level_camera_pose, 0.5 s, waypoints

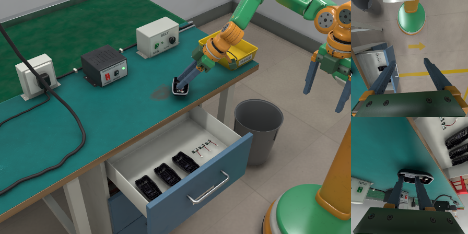R 33 761 984, -62 79 2, -5 -1 -100, 31. L 374 609 732, 0 100 0, 66 0 -75, 80. Camera 961, 1 68 73, 100 -2 0
R508690496438579502495499400031 L594652433500600500566500425080

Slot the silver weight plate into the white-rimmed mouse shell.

R508681494444580523459498409033
